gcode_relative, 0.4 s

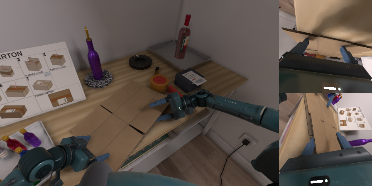R 459 -189 792, 16 92 -35, 36 27 89, 70. L 379 80 763, 41 -55 -73, 80 60 0, 104. Base. Head -15 44. Camera 107 -22 1280, 70 -19 -69, -26 -97 0

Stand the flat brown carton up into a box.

T1 G91 G1 X2.9 Y2.6 Z4.6 A1.2 B-1.8 C0.2 S56.3
T2 G91 G1 X0.2 Y0.1 Z17.0 A-0.2 B-0.1 C0.1 S80.0
